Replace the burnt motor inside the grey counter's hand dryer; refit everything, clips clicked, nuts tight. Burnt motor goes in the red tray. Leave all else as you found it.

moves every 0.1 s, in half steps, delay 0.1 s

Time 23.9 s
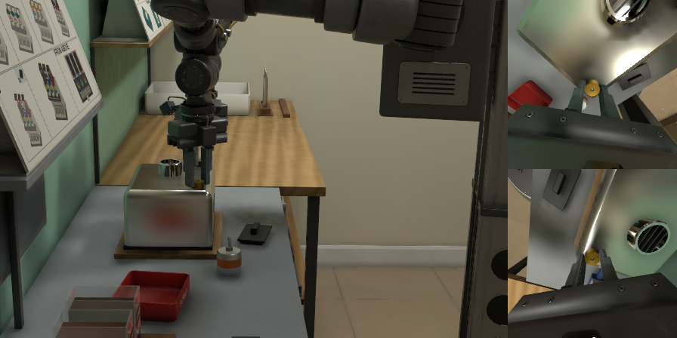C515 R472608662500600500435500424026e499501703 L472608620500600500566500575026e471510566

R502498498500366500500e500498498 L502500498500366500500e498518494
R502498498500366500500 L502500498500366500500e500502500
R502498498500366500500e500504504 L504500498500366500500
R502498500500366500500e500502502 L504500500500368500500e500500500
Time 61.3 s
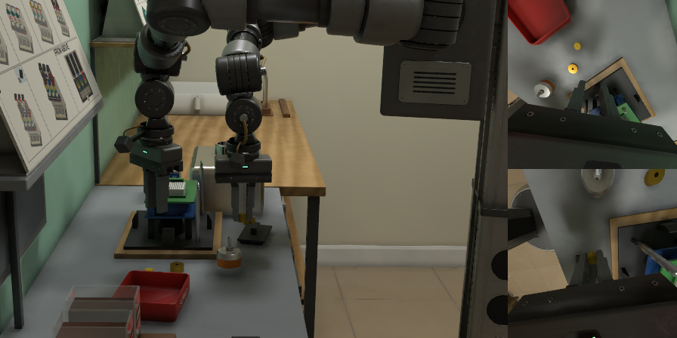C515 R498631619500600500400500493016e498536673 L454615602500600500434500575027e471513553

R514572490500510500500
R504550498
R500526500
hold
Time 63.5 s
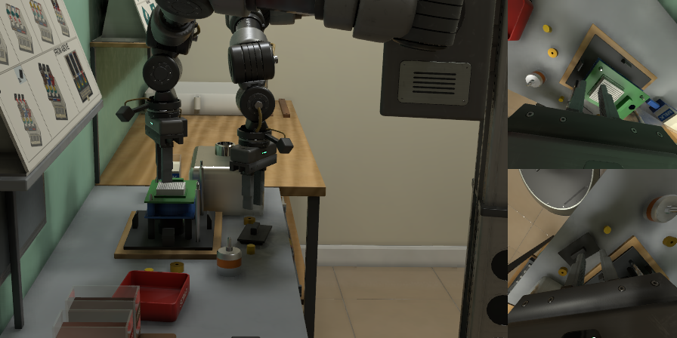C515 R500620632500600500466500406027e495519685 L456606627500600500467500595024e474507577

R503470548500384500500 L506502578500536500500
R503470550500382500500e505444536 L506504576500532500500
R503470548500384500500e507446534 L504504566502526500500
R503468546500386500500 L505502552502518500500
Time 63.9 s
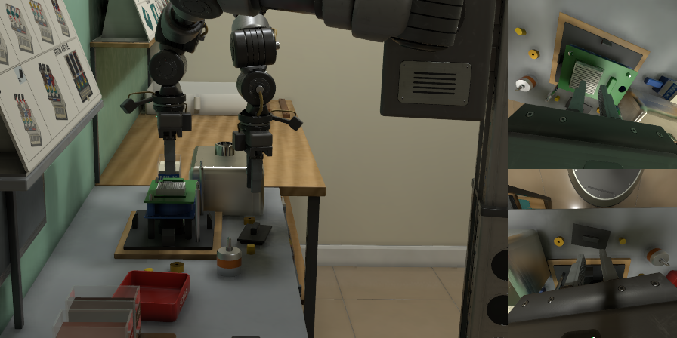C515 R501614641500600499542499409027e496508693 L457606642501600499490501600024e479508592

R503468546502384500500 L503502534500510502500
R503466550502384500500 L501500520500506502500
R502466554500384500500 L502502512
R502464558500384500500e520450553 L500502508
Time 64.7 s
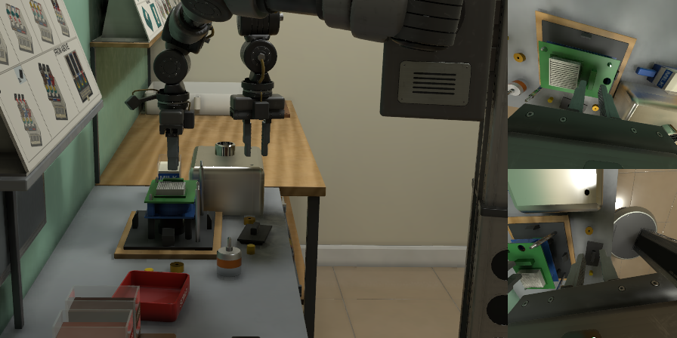C515 R502600663500600500593501536027e504491712 L458607649500600500498500600024e481510598

R501486522500472498500
hold
hold
hold
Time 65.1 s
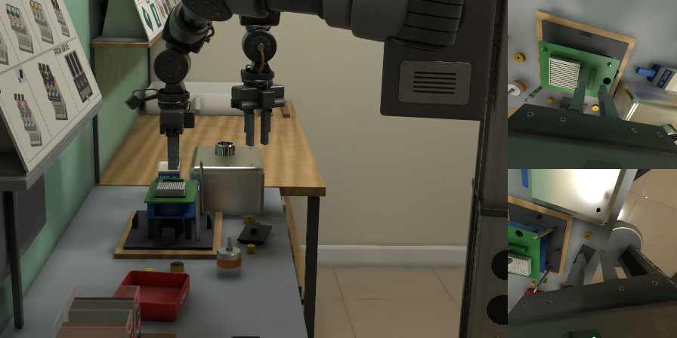C515 R502598667500600499585500552027e506489715 L458607649500600500498500600024e481510598

L500516500
L500532500
L500542500
L498536500
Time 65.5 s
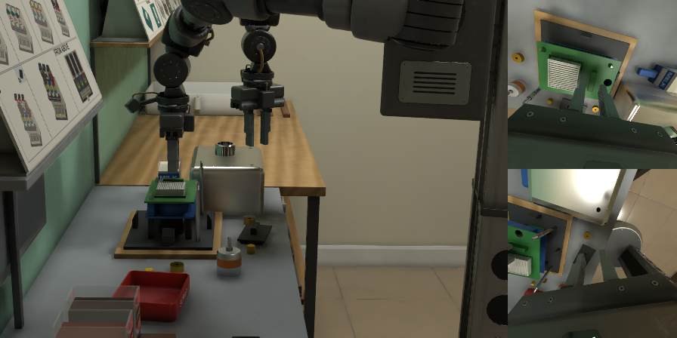C515 R502598667500600499585500552027e506489714 L458611649500600500498500600024e482513599

L500528500
L502518500
L502510500
L500504500
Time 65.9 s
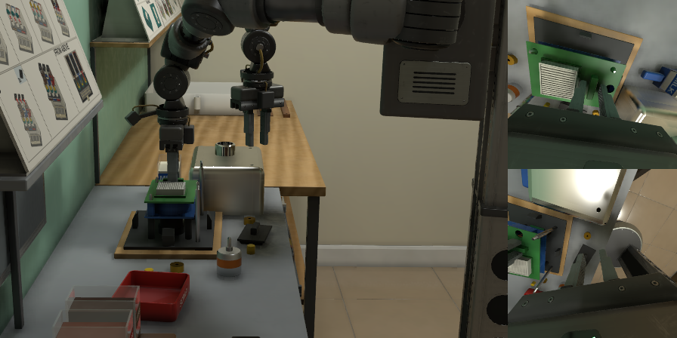C515 R502598667500600500585500552027e506489714 L458616649500600500498500600024e482517599

hold
L500500498500500500476
hold
hold
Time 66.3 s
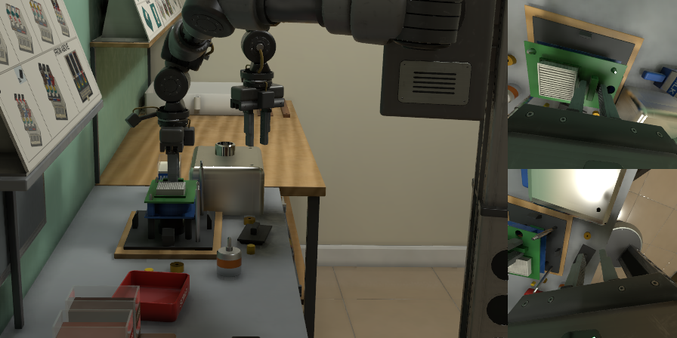C515 R502598667501600499585500552027e506489714 L458616649500600500498500600015e482517599

hold
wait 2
L500496500
L500486500
L500470500
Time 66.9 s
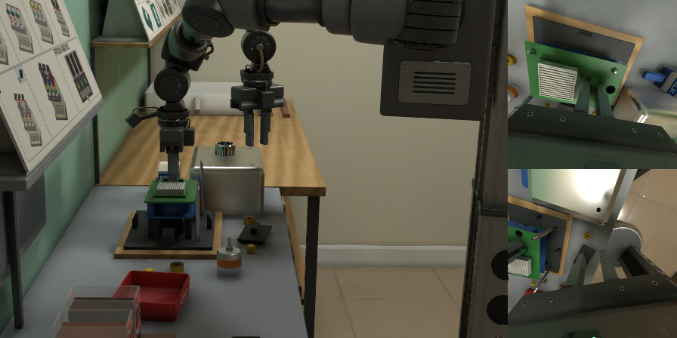C515 R502598667501600499585500552027e506489714 L458616649500600500498500600011e482516599

L500442500
L502418496
L511408476
L523414453
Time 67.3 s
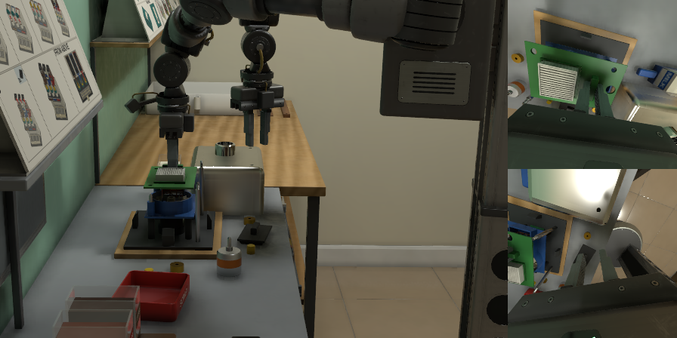C515 R502598667501600499585500552027e506489714 L458604648500600500498500600011e481506595

L534444421
L543472399
L549496383
L549506383
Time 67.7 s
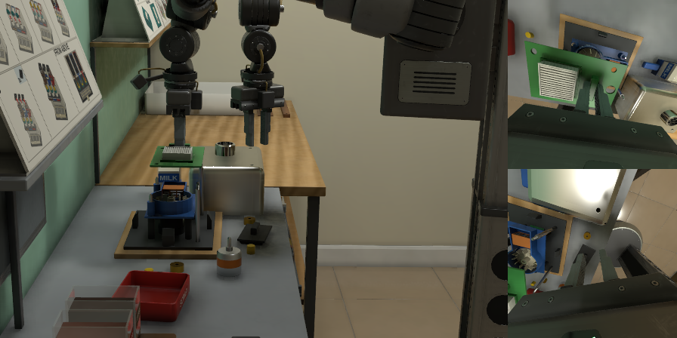C515 R502598667500600499585500552027e506489714 L464594633499600500498500600011e475498575

L551514385
L551520387
L551528389
L549536391
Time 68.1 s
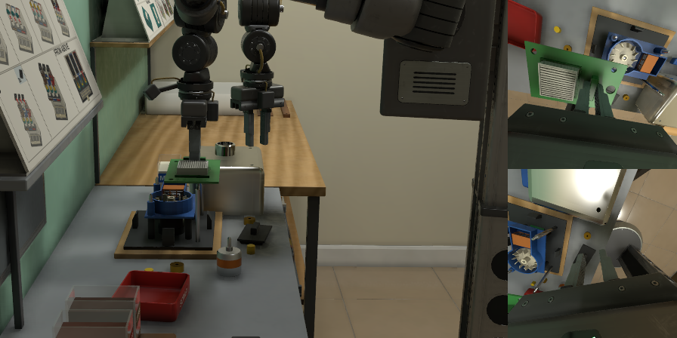C515 R502598667500600499585500552027e506489714 L474597611499600501498499600011e472499554

L547546393
L545554399
L545560403
L545566405e510550426
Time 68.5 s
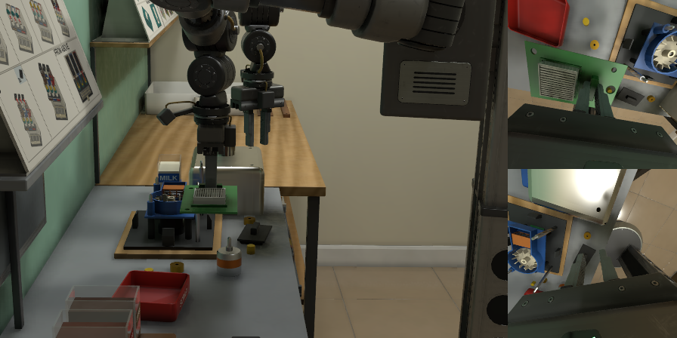C515 R502598667500600499585500552027e506489714 L482606590500600500498500600011e473507537

L541570409e514556424
L539578413
L536586421e526588419
L532590431e532594425
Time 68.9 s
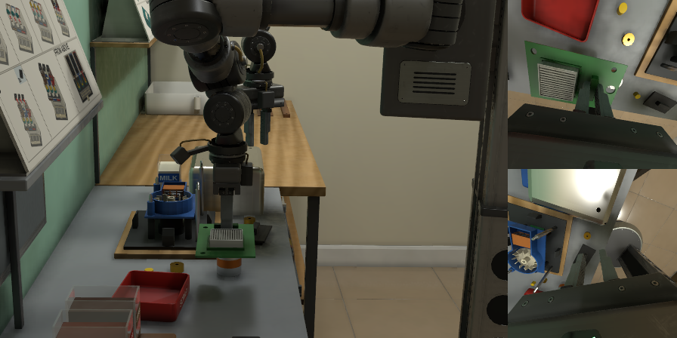C515 R502598667500600499585500552027e506489714 L490621573500600500498500600011e476520522

L521588453e527584449
L511580474e519566479
L502558492e508542498
L500538498
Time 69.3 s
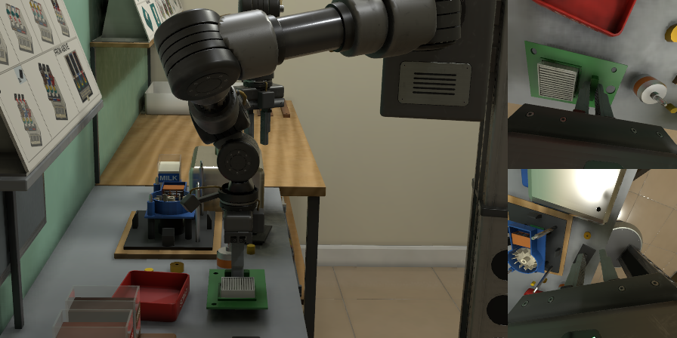C515 R502597666500600500585500552027e506489714 L494637565500600500498500600011e480534516

L500518502
L500506502500500500500
hold
hold
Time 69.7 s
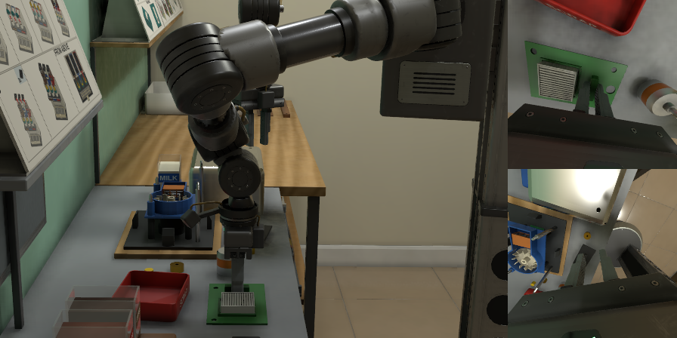C515 R502598667500600500585500552027e506489714 L494641565500600500498500600011e480535516

hold
L500500500500500500513
hold
hold
hold
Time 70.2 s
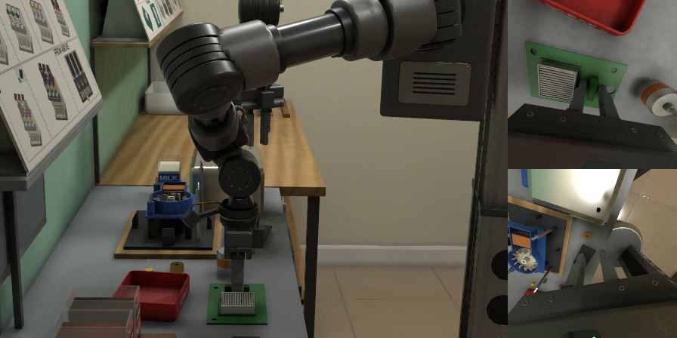C515 R502598667501600500585500552027e506489714 L494641565500600500498500600024e480535516

R490502492 L500488500
R473508479 L500470500
R451516463 L496444508500494500509
R431524448 L489424522500486500500
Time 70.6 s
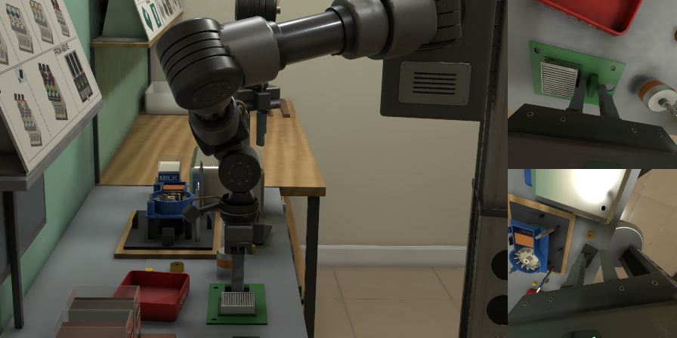C515 R497599663501600500585500552027e504491711 L494636565500600500497500600024e480532516

R420526440 L481416543500472500521
R416528438500500502500 L472422563500460498500
R414528439 L466432579500452498503e472442577
R414528437 L461438589498450500500
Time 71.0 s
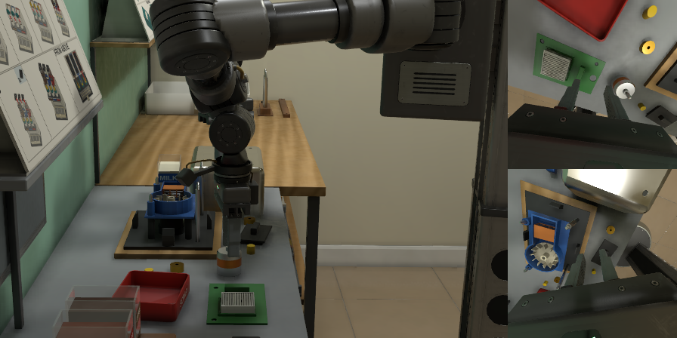C515 R481604651501600500585500552027e499497698 L489620576500600501473499596048e475521525

R414528437 L466450581498458500500
R414528435 L474462563500472500500
R420526440e492548420 L483476538500484500500
R433520448e496550430 L492488516
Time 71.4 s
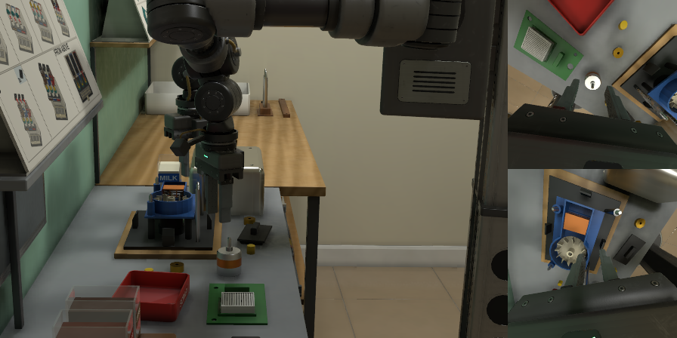C515 R465610640501600500585500552027e496506681 L483612589500600500453500588048e472514537

R453516465
R471508479
R486506492
hold
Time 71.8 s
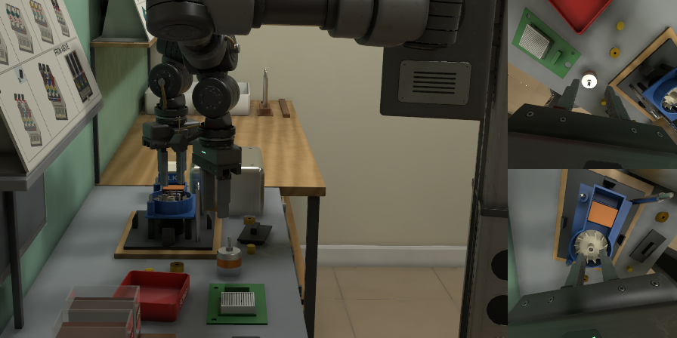C515 R458612634500600500585500552027e496511673 L483612589500600500452500588048e472514537

hold
hold
R500516500
R498534500
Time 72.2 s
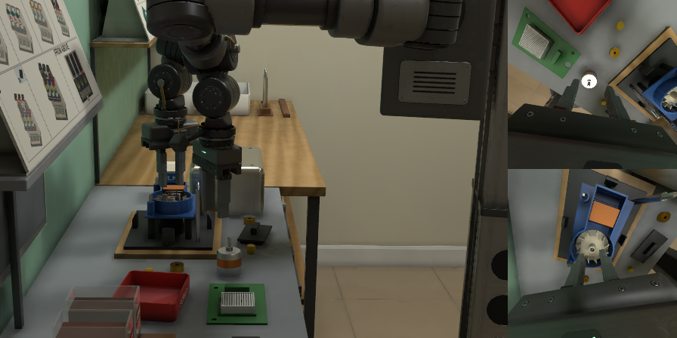C515 R458613634500600500585500552027e496512673 L483612589500600500452500588048e472514537

R500546500e500542494
R500542500e500544498
R500532502e500538502
R500520500e498528500
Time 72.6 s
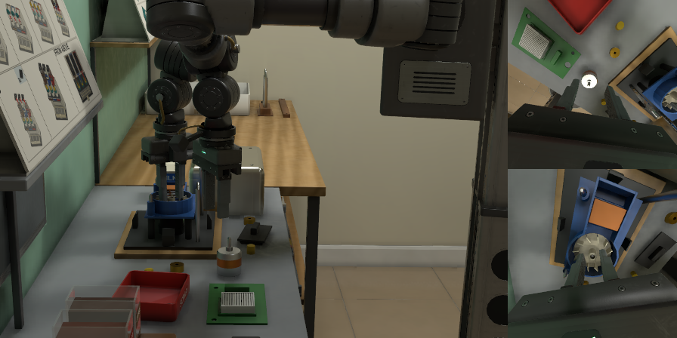C515 R457621634500600500585500552027e496520672 L483612589500600500452500588048e472514537

R502510500
R500502500
hold
R500500500500500500481
hold
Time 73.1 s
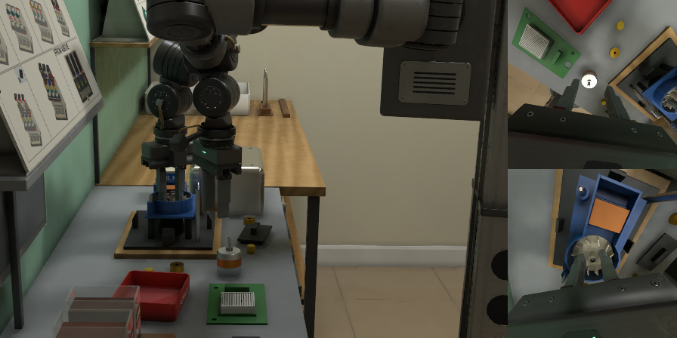C515 R458622634500600500585500552027e496521673 L483612589500600500452500588048e472514537

hold
hold
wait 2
R500498500
R500488500
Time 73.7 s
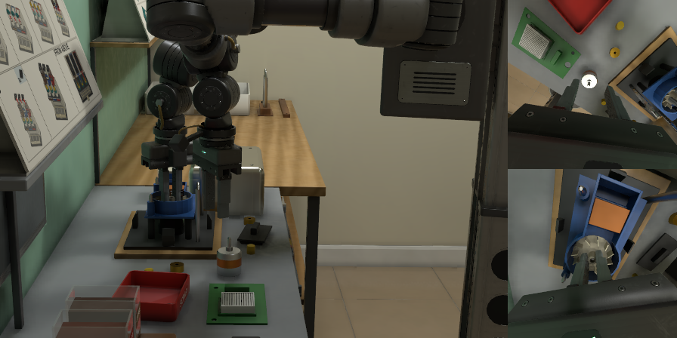C515 R458622634500600500585500552014e496521672 L483612589500600500452500588048e472514537

R500470500
R502440502
R506416506
R525406527
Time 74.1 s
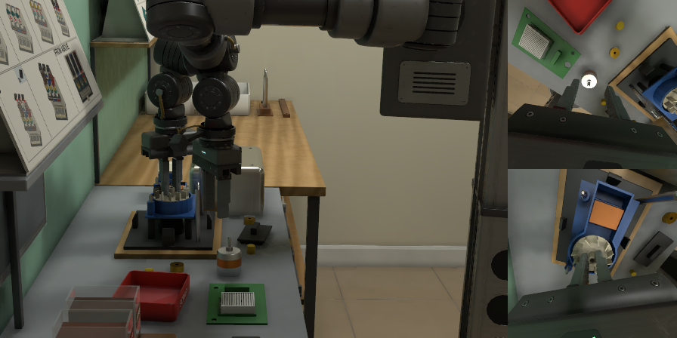C515 R458612635499600500585501552014e496514675 L483612589500600500452500588048e472514537

R547414549
R566432572
R576450584
R581464588
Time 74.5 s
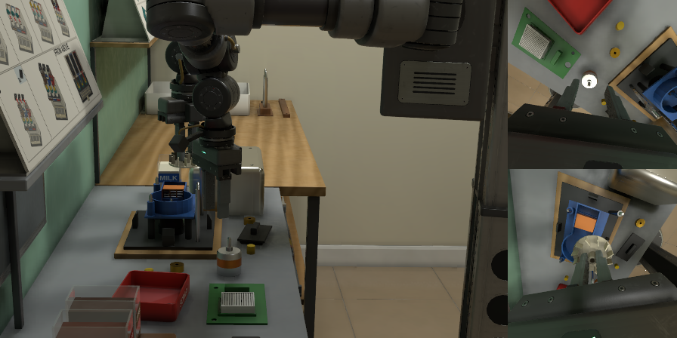C515 R469598646499600500585501552014e498501694 L483612589500600500452500588048e472514537

R583470588
R585472588 L500500500
R584476586
R576480580
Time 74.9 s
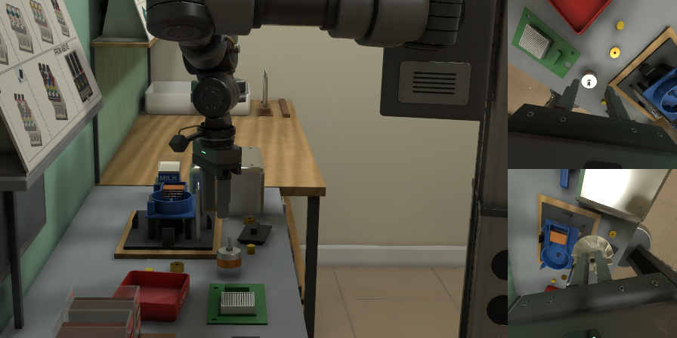C515 R485592663499600500585501552014e504495715 L483612589500600500452500588048e472514537

R562486566
R541490543
R523496523
hold
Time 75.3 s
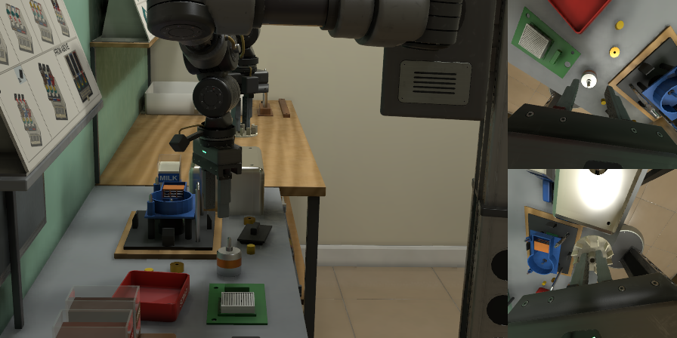C515 R494590672499600499585501552014e509493725 L483612589500600500452500588048e472514537

R502500502
hold
hold
L493486520500494500503
L483472540500484500508
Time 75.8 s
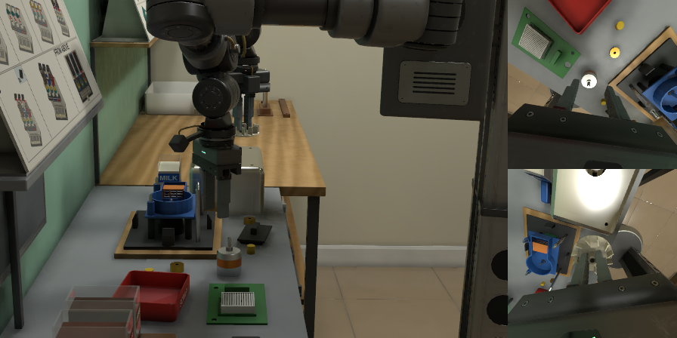C515 R494590673500600500585500552014e509493725 L483612589500600500452500588048e472513538

L470456565500472500500
L464450579500460500506
L459450595500450500500
L459458597500446500505
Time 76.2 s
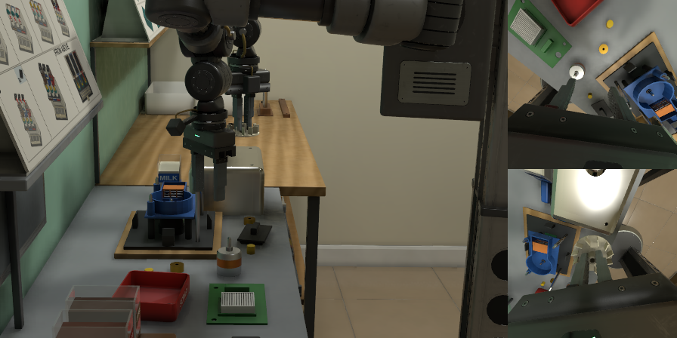C515 R494590673500600500585500552014e509493725 L477604602500600500435500576061e471508550

L459472599500442500500e503476592
L457488601500440500500e509478602
L453506603500438502500e511498602
L455524601500440502500e513528600
